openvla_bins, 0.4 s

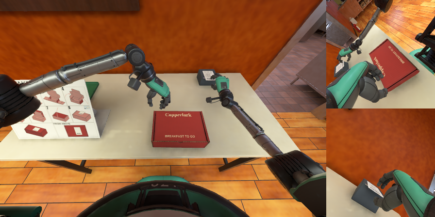R 329 -177 722, 0 -28 96, -2 -96 -28, 30, tips 15 24 124, 24 69 125, 6 70 126, -10 40 66, -21 39 60. L -29 -15 482, -23 60 76, -97 -17 -17, 30, tips 15 -24 125, 21 -69 125, 4 -69 125, -13 -70 122, -27 -72 109. Base. Head 0 48. Camera 1350, 0 -62 -79

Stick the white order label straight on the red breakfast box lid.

136 113 150 128 128 128 81 128 128 128 128 128 128 128 128 128 128 128 128 128 128 128 128 128 128 128 128 128 80 128 128 128 128 128 128 128 128 128 128 128 128 128 128 128 128 128 128 128 128
